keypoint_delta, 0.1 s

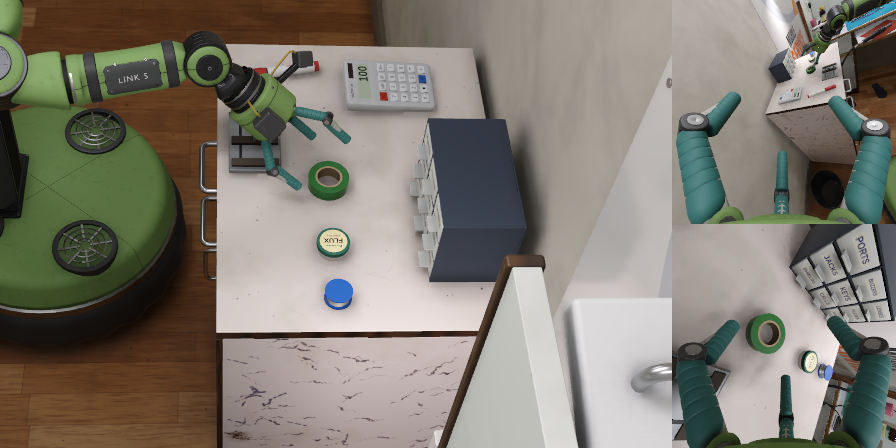R 80 1261 1069, 74 66 -15, 65 -75 -13, 102. L -51 1037 1653, 39 18 -90, -92 4 -39, 102. Camera 1326, 7 80 60, 100 -8 0

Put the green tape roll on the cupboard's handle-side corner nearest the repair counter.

R518520497497504500502497499 L500500500
